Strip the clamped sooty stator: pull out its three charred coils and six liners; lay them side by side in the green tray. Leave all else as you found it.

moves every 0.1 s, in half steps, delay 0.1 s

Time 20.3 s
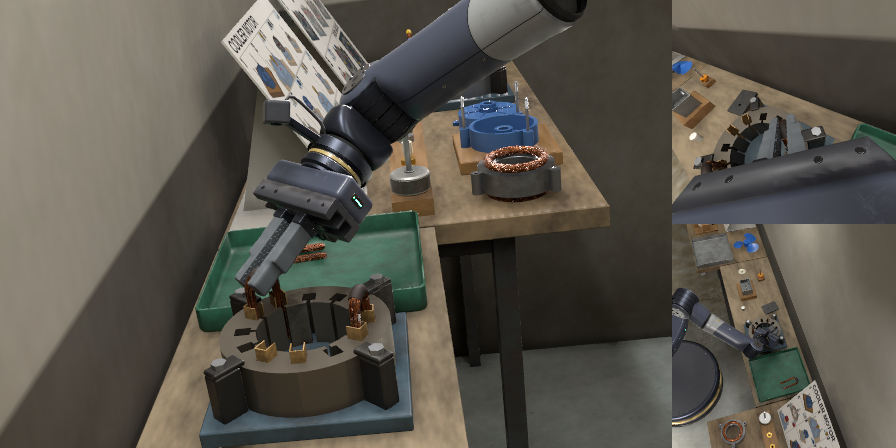C522 R467587437438553443433500574011e559507426

R502456499
R503448501
R503446501
R502454499
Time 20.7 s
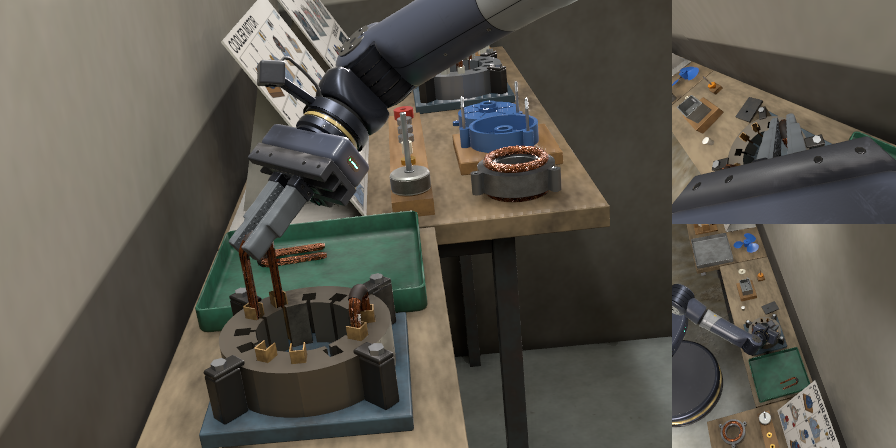C522 R467577437438554443433500574011e562503424

R502466499
R502482499
hold
hold
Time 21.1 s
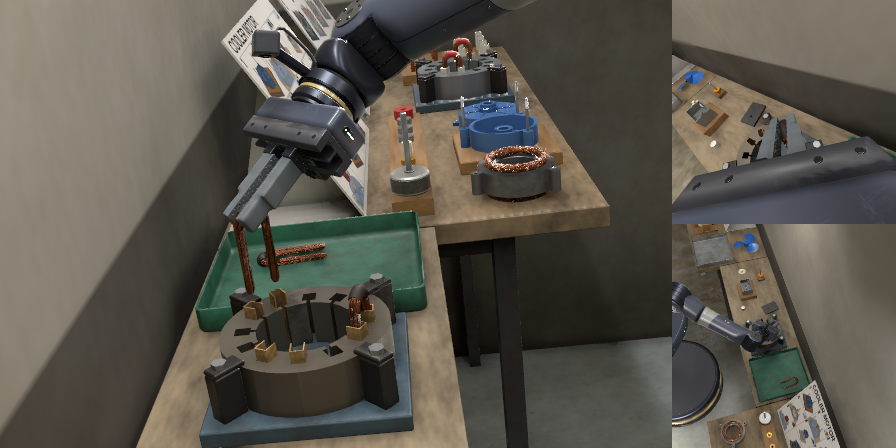C522 R467573437438554443433500574011e563502423

hold
R506498519498504501508
R510498542501508502500
R515502563501520502500
R519506572500532500500
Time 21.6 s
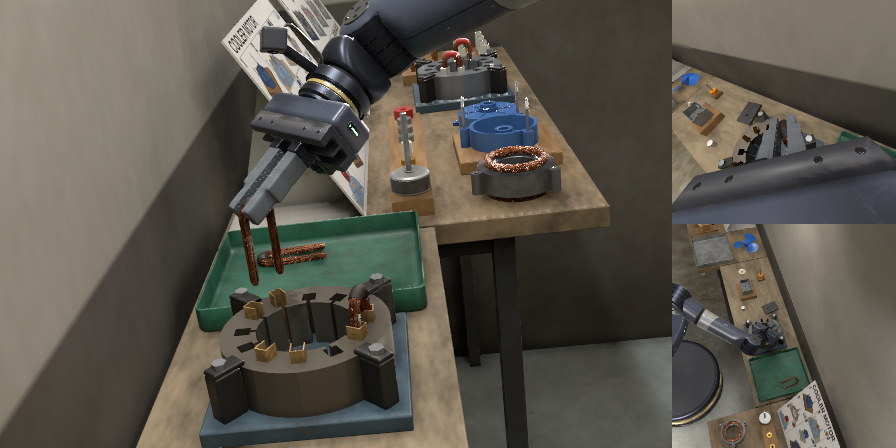C522 R468574445433553448438500579011e564502426

R522510578500536500500
R522514578500538500500
R521520576500538500500
R519522572504538498500
